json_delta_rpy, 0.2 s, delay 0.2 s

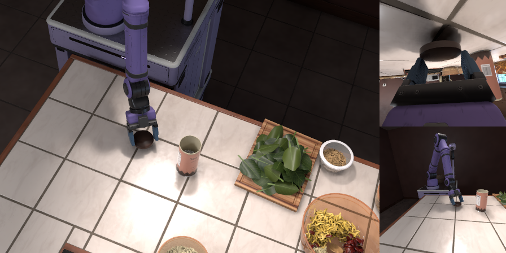R 707 308 46, 47 36 -81, -62 79 0, 73. Camera 1659 693 1622, -55 -13 -82, -36 93 9

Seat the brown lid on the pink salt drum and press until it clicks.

{"arm": {"position": {"x": 3.3, "y": 22.7, "z": 43.4}, "rotation": {"roll": 0.0, "pitch": 0.1, "yaw": 2.1}, "grip": 0.71}}
